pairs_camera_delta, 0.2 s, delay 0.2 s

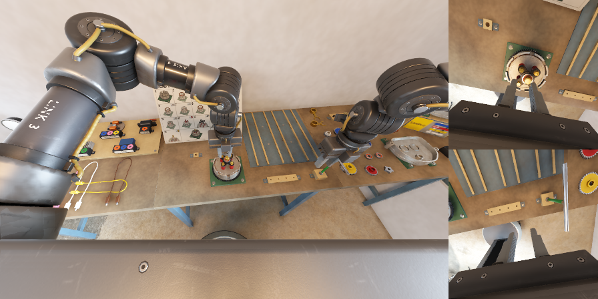R 344 47 514, 0 58 81, 99 -9 7, 30. L 2 17 594, 0 58 81, 99 -9 7, 26. Base. Head 0 54. Camera 638, 0 -58 -81

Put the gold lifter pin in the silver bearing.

R: position x=-1 y=+0 z=+0 rotation rx=+0.0 ry=+0.1 rz=+0.0 | L: position x=-98 y=+3 z=-28 rotation rx=+0.2 ry=-1.1 rz=-1.6 | base forward=+0 left=+0 turn_left=+0.0
